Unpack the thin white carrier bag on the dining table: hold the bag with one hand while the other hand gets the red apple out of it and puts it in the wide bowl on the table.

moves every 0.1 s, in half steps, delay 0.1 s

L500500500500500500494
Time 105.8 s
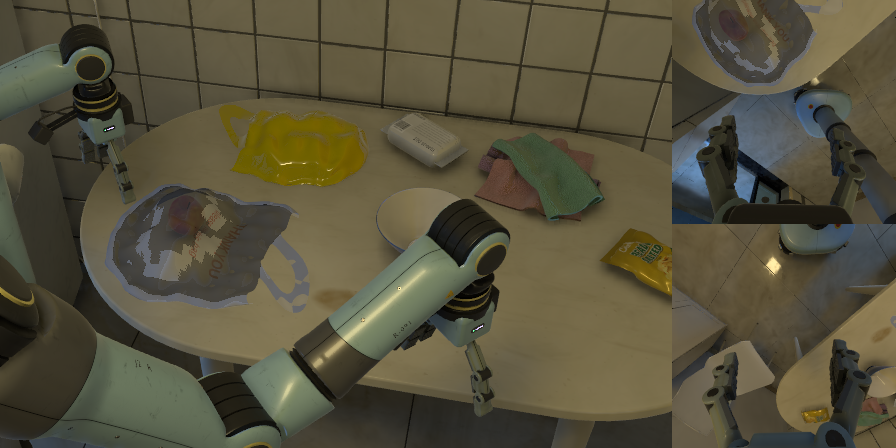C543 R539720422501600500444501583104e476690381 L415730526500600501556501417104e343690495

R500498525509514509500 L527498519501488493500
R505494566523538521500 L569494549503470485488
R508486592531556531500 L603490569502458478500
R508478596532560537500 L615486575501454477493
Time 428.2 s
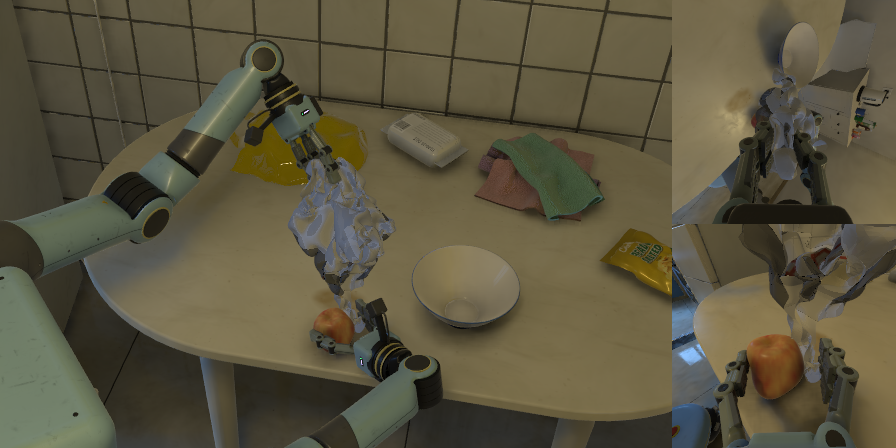C543 R505799512444530577581500559082e482769411 L501746548552572454553430452005e423743522

R500498500502500499500
hold
hold
hold
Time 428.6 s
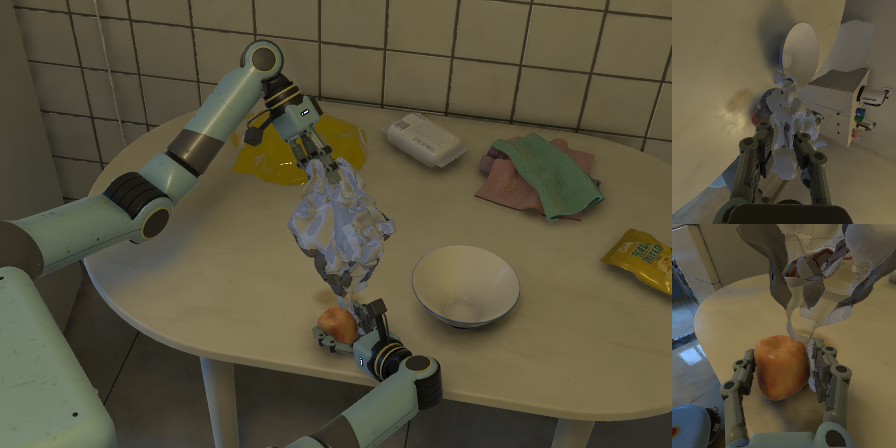C543 R505799512444529577581500559068e483769411 L501746548552572454553430452005e423743522

hold
R500500500500500500504
hold
hold
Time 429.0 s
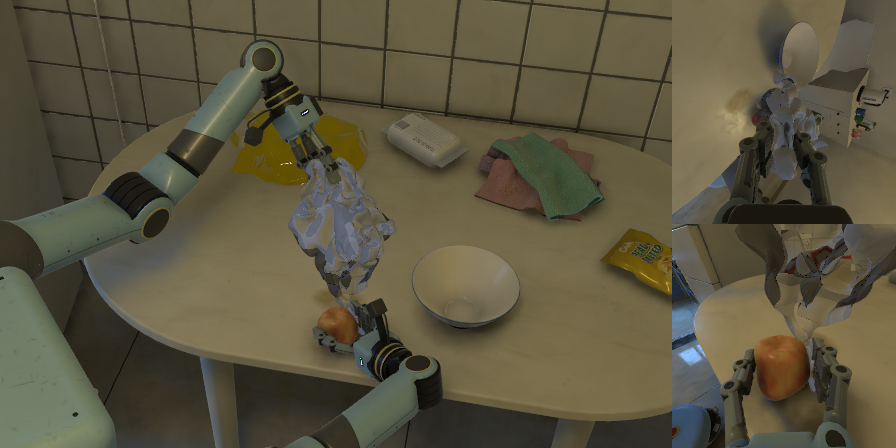C543 R505799512444529577581500559068e483769411 L501746548552572454553430452005e423743522

hold
hold
hold
hold
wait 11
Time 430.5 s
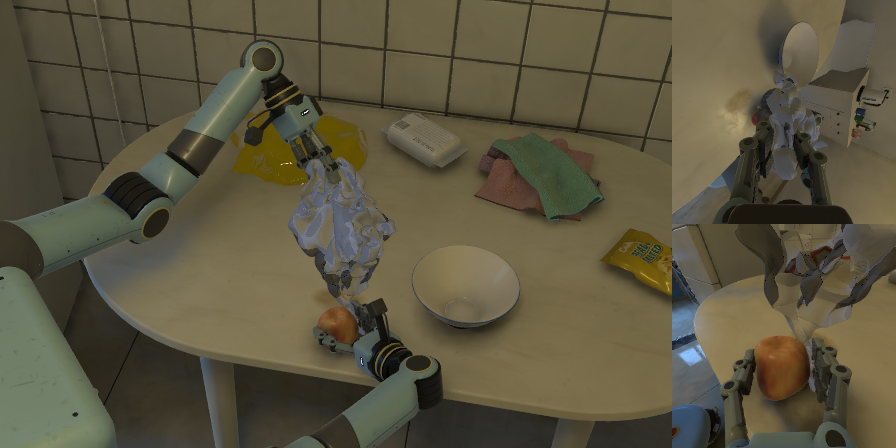C543 R505799512444529577581500559068e483769411 L501746548552572454553430452005e423743522

hold
hold
hold
hold
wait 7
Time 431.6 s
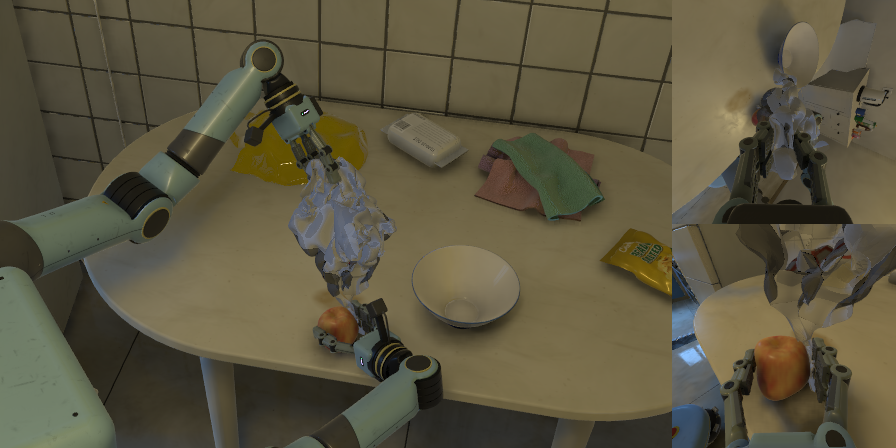C543 R505799512444529577581500559068e483769411 L501746548552572454553430452005e423743522

R499502498
hold
hold
hold
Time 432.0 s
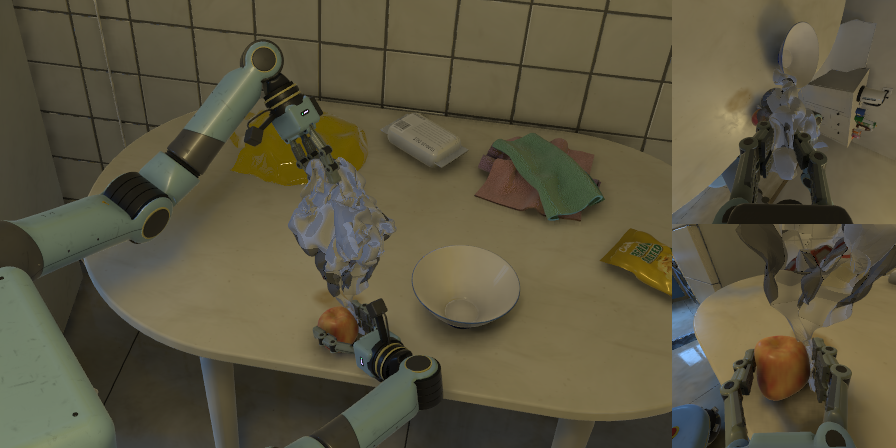C543 R505799512444529577581500559068e483769411 L501746548552572454553430452005e423743522

hold
hold
hold
hold
hold
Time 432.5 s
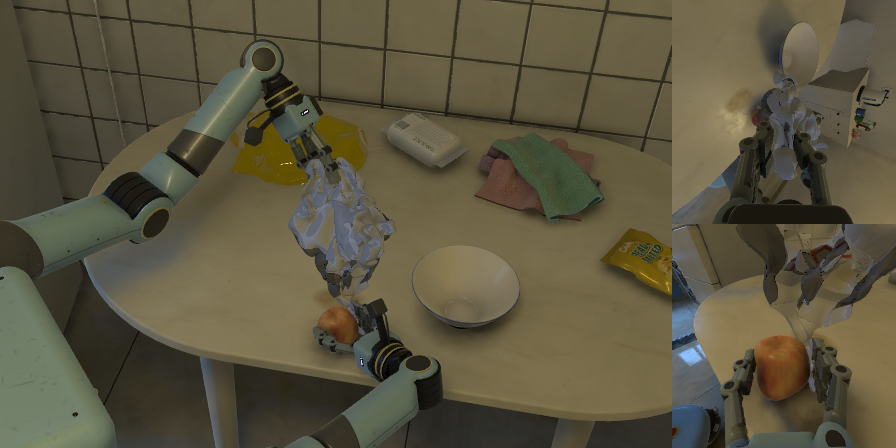C543 R505799512444529577581500559068e483769411 L501746548552572454553430452005e423743522

hold
hold
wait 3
R499500498500500500490
hold
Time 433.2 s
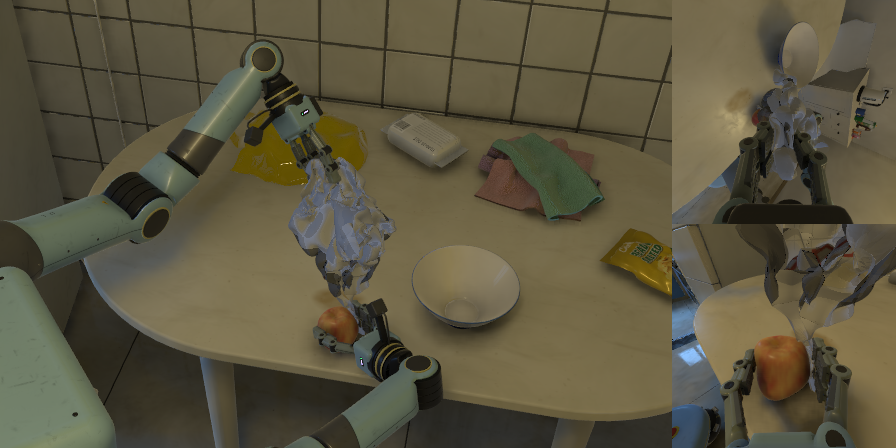C543 R505799512444529577581500559068e483769411 L501746548552572454553430452005e423743522

hold
hold
hold
hold
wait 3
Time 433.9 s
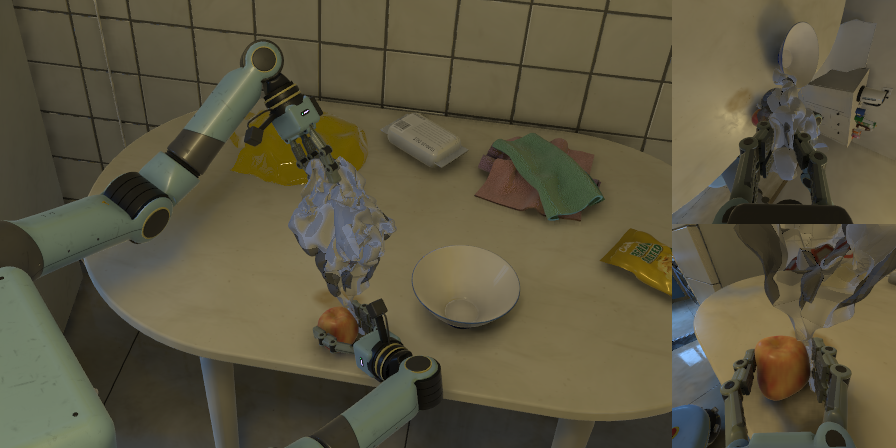C543 R505798511444529578581500559067e483769411 L501746548552572454553430452005e423743522

hold
hold
hold
hold
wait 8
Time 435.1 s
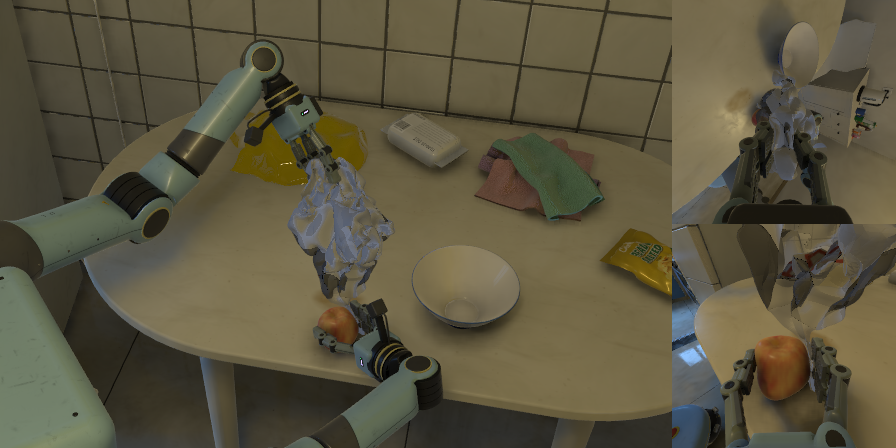C543 R505798511444529578581500559067e483769411 L501746548552572454553430452005e423743522

hold
hold
hold
hold
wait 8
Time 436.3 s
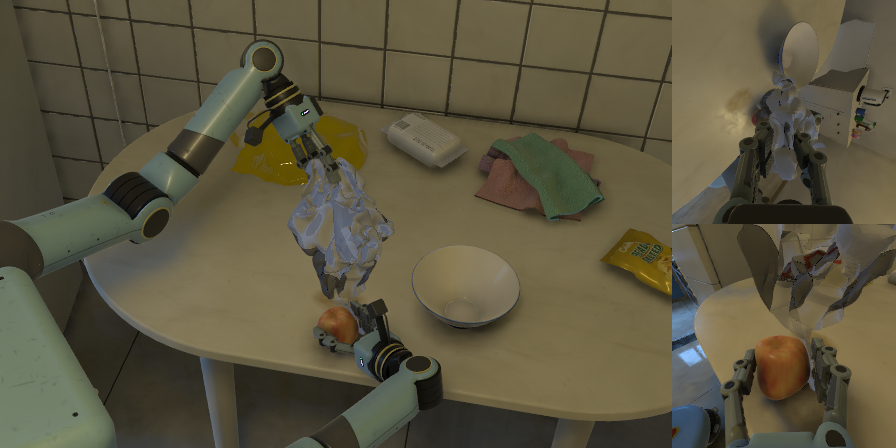C543 R506798511444529578581500559067e483769411 L501746548552572454553430452005e423743522

hold
hold
hold
hold
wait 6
